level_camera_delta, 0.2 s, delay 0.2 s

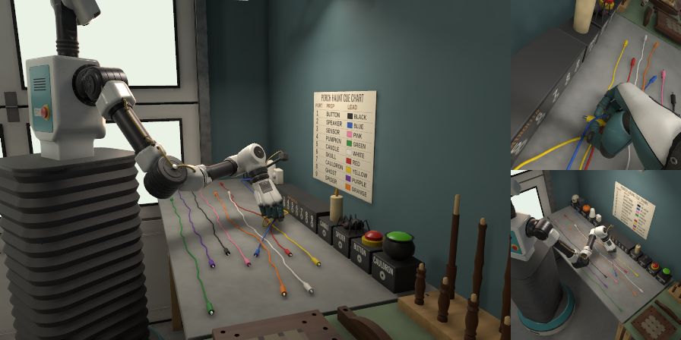R 67 398 1200, 18 96 22, 30 16 -94, 2, tips 17 34 107, 19 56 107, 7 45 63, -10 43 56, -22 42 51. Base. Camera 419, 0 19 98, 100 2 0

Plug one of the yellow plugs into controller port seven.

R507507499500501500498t502514493i502491496m500500500r500500500l500500500 B500500500
